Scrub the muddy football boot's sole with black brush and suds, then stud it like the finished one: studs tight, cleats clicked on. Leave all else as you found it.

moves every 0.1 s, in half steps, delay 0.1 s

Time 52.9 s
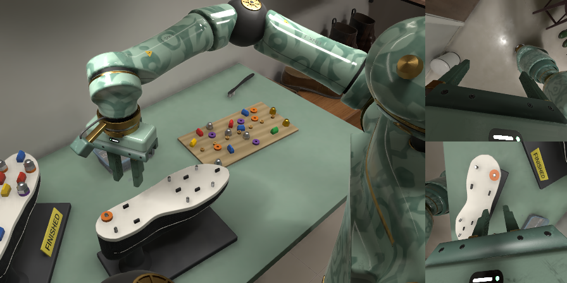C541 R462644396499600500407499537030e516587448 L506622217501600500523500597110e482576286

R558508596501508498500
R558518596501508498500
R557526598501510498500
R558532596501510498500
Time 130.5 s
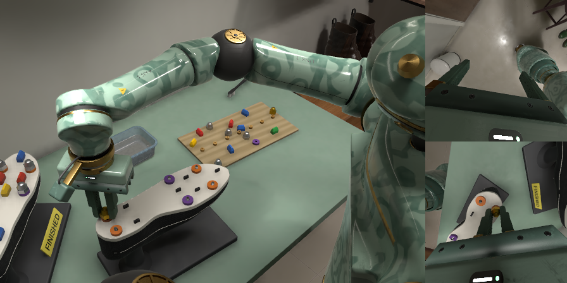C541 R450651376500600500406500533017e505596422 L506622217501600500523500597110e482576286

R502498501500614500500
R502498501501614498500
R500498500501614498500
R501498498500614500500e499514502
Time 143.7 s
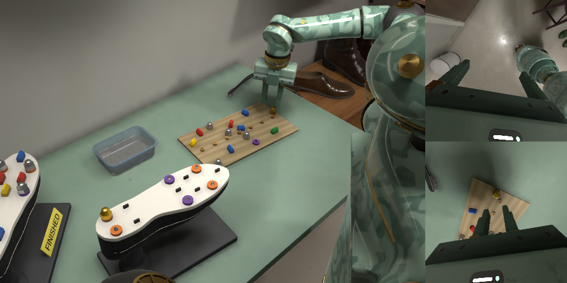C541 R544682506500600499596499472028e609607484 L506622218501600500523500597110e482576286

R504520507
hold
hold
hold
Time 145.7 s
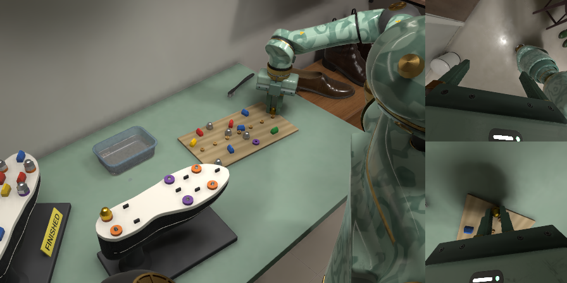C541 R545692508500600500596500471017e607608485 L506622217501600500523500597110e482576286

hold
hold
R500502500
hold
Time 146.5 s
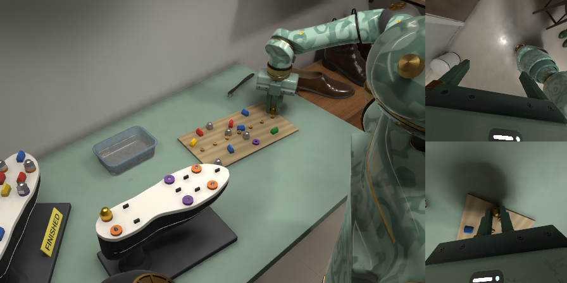C541 R545690508500600500596500471017e607608484 L506622218501600500523500597110e482576286

R471438453500488500500
R458444431500482500500e495506503
R449454417498478499500
R445460411498478499500
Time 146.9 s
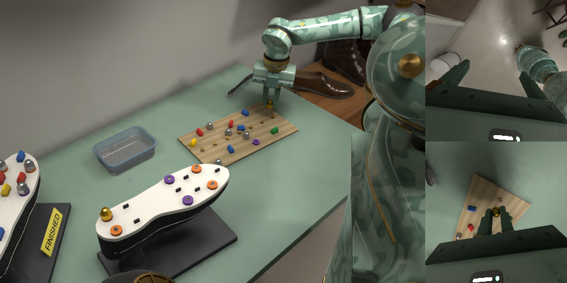C541 R538679497500600501598500481017e606608485 L506622217501600500523500597110e482576286

R445460411500478500500
R445460411500476500500
R447460412498476499500
R445460411498478499500
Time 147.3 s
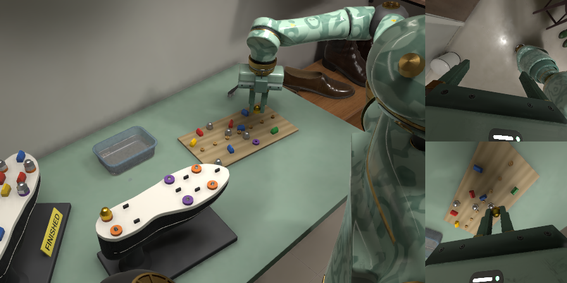C541 R526670479500600501600500498017e595610488 L506622217501600500523500597110e482576286

R445460411498478501500
R447460412499478502500
R447460412500478500500
R447460412500476500500
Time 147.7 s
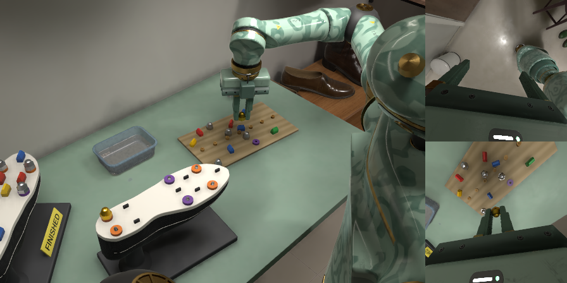C541 R514662460500600501599500513017e577612489 L506622218501600500523500597110e482576286

R445460411498476499500
R447460412498478499500e398490480
R445460411500478500500e396480471
R445458411500478500500
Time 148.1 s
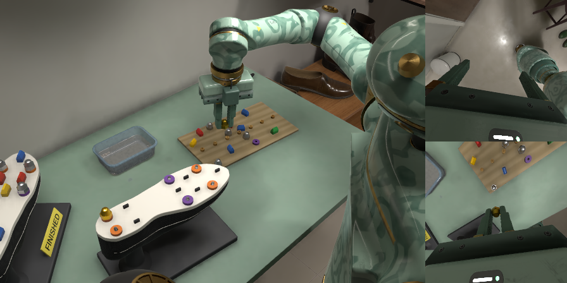C541 R502654442500600500595500530017e555610484 L506622218501600500523500597110e482576286

R446460414499478502500
R447466412499478502500
R445472411498478501500
R442482406498476499500
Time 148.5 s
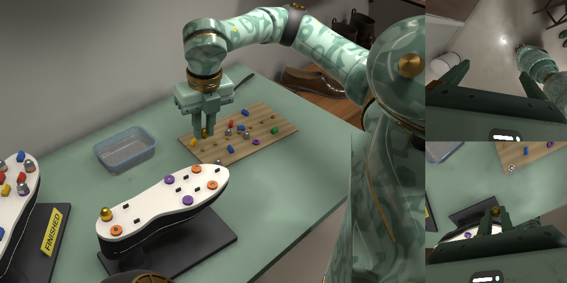C541 R490646423500600501589500545017e534606473 L506622218501600500523500597110e482576286

R442492406500476500500
R442496404499478502500
R442498406499478502500
R440498406498478501500
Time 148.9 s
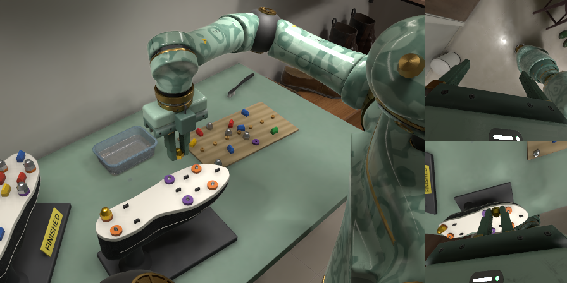C541 R478644403501600501580499559017e518603457 L506622217501600500523500597110e482576286

R442500406498478501500
R442500406499476502500
R440500406499476504500
R443502411499480504500
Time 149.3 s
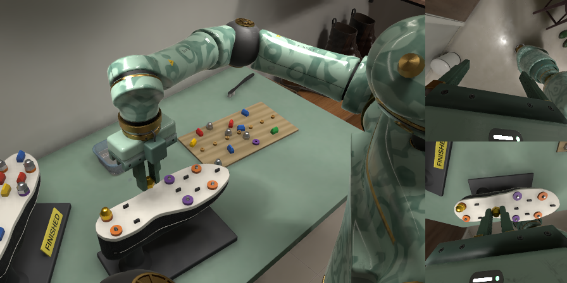C541 R465644383501600501569499572017e507600436 L506622218501600500523500597110e482576286

R448508420499482502500
R465518445498486501500
R480524472
R491518494499498502500
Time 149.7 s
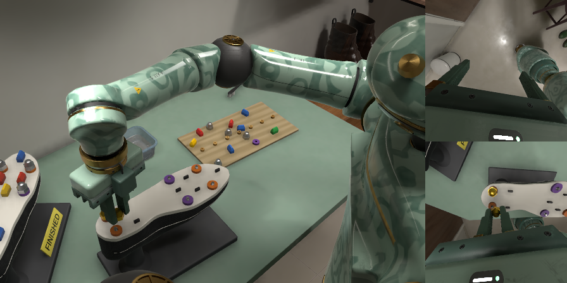C541 R456646369501600500560499580017e504601421 L506622217501600500523500597110e482576286

hold
hold
hold
hold
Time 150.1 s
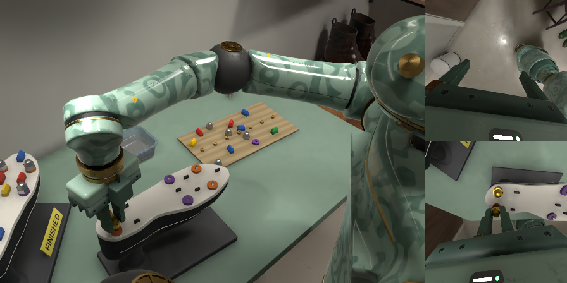C541 R455648368500600501560500580017e504601420 L506622217501600500523500597110e482576286

R502500501
R502502501
R502506501
R502508501
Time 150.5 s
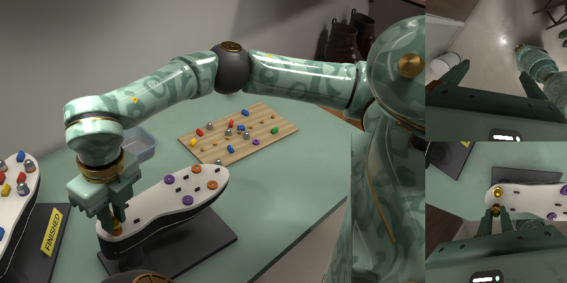C541 R455649368500600501560500580017e504602420 L506622217501600500523500597110e482576286

R502510501
R502508501
hold
hold
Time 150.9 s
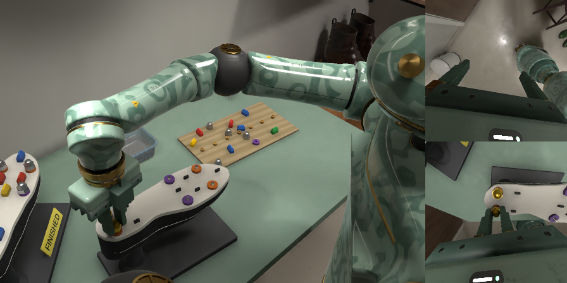C541 R455650368500600500560500580017e504603421 L506622217501600500523500597110e482576286

R499500502498546499500
R499500502500592500500e498522499
R499500502500612500500
R502500501501616498500
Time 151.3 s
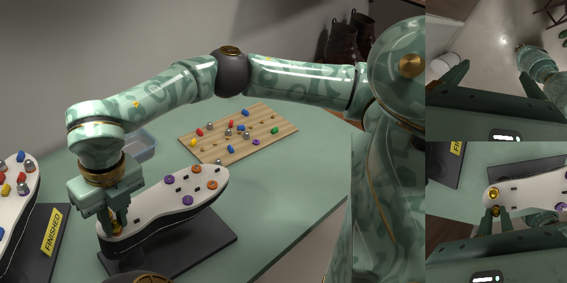C541 R455650368500600500587500549017e503606421 L506622217501600500523500597110e482576286

R502500501501616498500
R502500501501614498500
R502500501501614498500
R502500501501614498500
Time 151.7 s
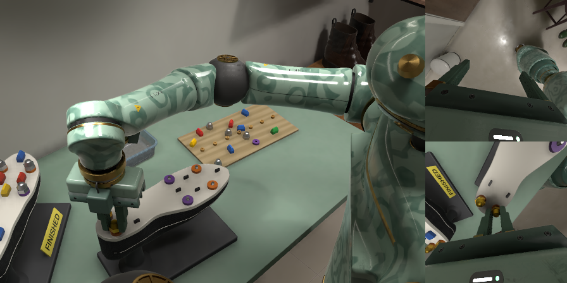C541 R455650368500600500595500467017e503609420 L506622217501600500523500597110e482576286

R502500501499614498500
R502500501499610498500
R502500501501586498500
R502500501500558500510
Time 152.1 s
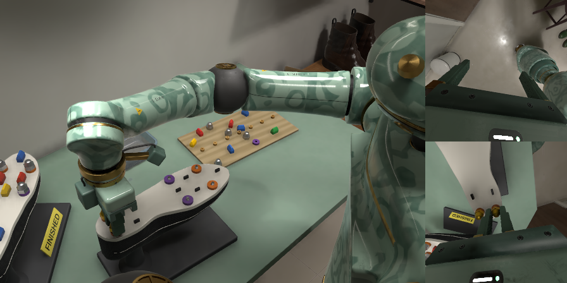C541 R455650368500600500543500410017e503613419 L506622217501600500523500597110e482576286

R502500501500530500500
hold
R500498500
hold
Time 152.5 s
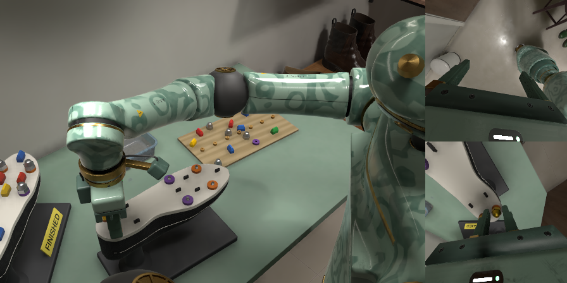C541 R455651368500600500524500403027e503614419 L506622217501600500523500597110e482576286

hold
hold
hold
hold
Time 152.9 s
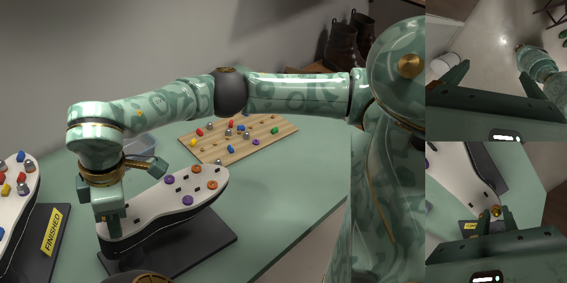C541 R455651368500600500525500403027e503613419 L506622217501600500523500597110e482576286

R502498501
hold
hold
hold
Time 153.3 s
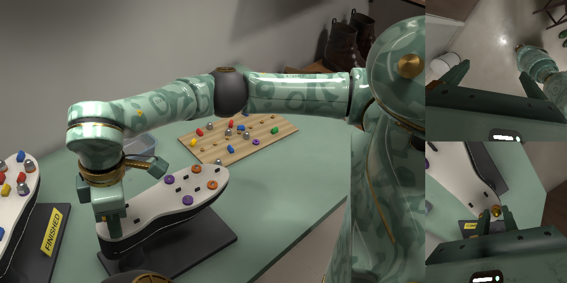C541 R455650368500600500525500403027e503613419 L506622217501600500523500597110e482576286

R500498500500454500500
R501498498500408500500
R500498500499388502500
R502498501498386501500
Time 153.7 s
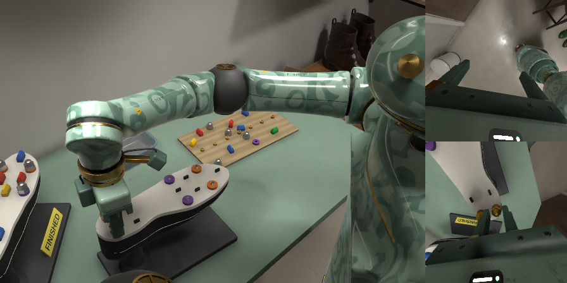C541 R455650368500600500562500422027e503610420 L506622217501600500523500597110e482576286

R502498501500386500500
R502498501499386502500
R501500498499386502500
R502500501499386502500
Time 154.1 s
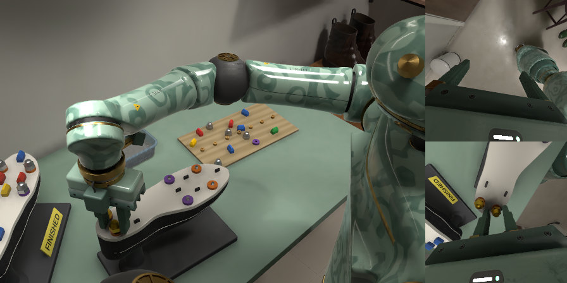C541 R455650368500600500600500494027e503606421 L506622217501600500523500597110e482576286

R502498501499384502500
R502498501500386500500
R500498500500386500500
R500498500499386502500
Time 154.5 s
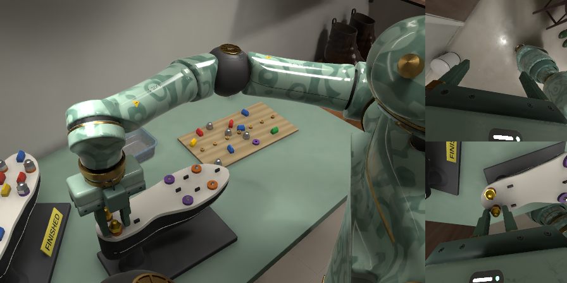C541 R455650368500600500571500570027e504601421 L506622217501600500523500597110e482576286

R500498500499386502500
R502500501499386502500e500494500
R502498501499384502500
R502498501499386502500
